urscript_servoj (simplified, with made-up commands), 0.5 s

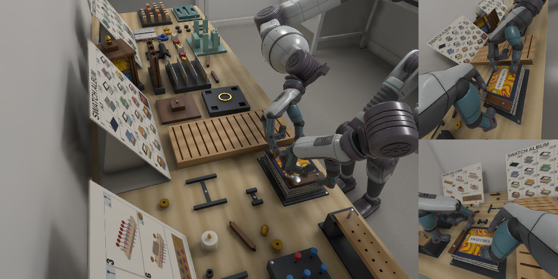R joints 89 28 -74 104 26 -54 107, 782 151 72, 13 70 -71, 98 -18 0, 26, tips 24 26 153, 22 90 154, 9 54 91. L joints 106 55 -82 88 98 -52 -28, 813 263 73, 1 0 -100, -57 82 0, 35, tips 23 -20 140, 23 -97 142, 9 -55 93. Torso joints 410. Base. Camera 1245 590 650, -33 -66 -67, -89 45 -1
right: servoj([1.5512, 0.4802, -1.2900, 1.8094, 0.4478, -0.9501, 1.8702])
right: rq_move(200)
right: set_thumb([0.024, 0.026, 0.153])
right: set_index([0.022, 0.090, 0.154])
right: set_middle([0.009, 0.054, 0.091])
left: servoj([1.8494, 0.9572, -1.4352, 1.5436, 1.7190, -0.9141, -0.4837])
left: rq_move(179)
left: set_thumb([0.023, -0.020, 0.140])
left: set_index([0.023, -0.097, 0.142])
left: set_middle([0.009, -0.055, 0.093])
set_torso([0.410])
set_base([0.000, 0.000, 0.0000])

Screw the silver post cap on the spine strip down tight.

right: servoj([1.5523, 0.4795, -1.2919, 1.8056, 0.4514, -0.9516, 1.8675])
right: rq_move(199)
right: set_thumb([0.022, 0.026, 0.153])
left: servoj([1.8846, 0.9475, -1.4853, 1.5589, 1.6013, -0.8559, -0.2488])
left: rq_move(204)
left: set_thumb([0.024, -0.029, 0.133])
left: set_index([0.025, -0.088, 0.135])
set_torso([0.409])
set_base([0.000, 0.000, 0.0002])
